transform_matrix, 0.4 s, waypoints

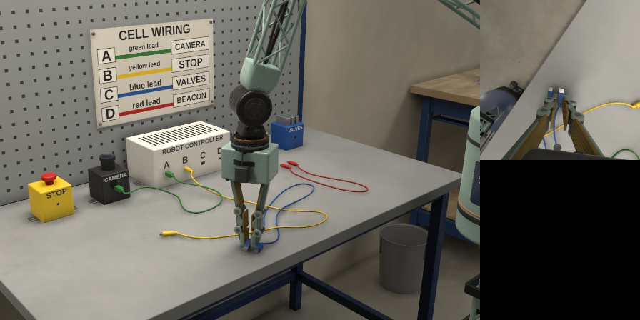R 698 -331 26, 0 1 -100, 47 -88 -1, 14. Base. Camera 1589 652 711, -62 -71 -34, -75 66 0
matrix: 0.883 0.469 -0.003 0.698 0.469 -0.883 0.006 -0.331 0.000 -0.007 -1.000 0.026; gripper: 0.014
base: 0.000 0.000 0.000

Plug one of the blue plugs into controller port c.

matrix: 0.973 0.228 0.031 0.692 0.228 -0.974 0.010 -0.341 0.033 -0.003 -0.999 0.093; gripper: 0.008
